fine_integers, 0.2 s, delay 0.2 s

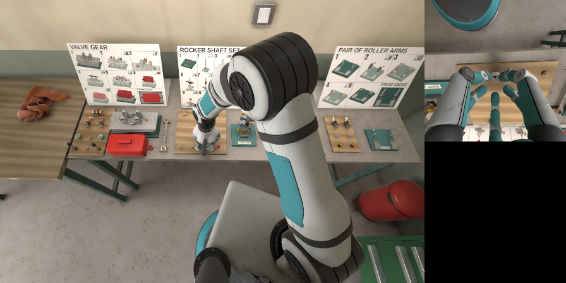R 353 376 886, 0 0 -100, 59 81 0, 33, tips 0 -26 146, 23 -7 146, 14 19 146, -14 19 146, -23 -8 146. Base. Camera -1 212 1705, 41 16 -90, 36 -93 0
35302,37629,88648,-9644,-29836,-48,3338,0,-2605,14620,2261,-731,14600,1401,1942,14588,-1435,1932,14570,-2319,-759,14611,0,0,0

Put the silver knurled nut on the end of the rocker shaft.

35265,37653,85132,-9644,-29840,-61,2908,0,-2114,14653,1899,-583,14654,1170,1657,14644,-1223,1750,14623,-1974,-615,14669,2,0,-1
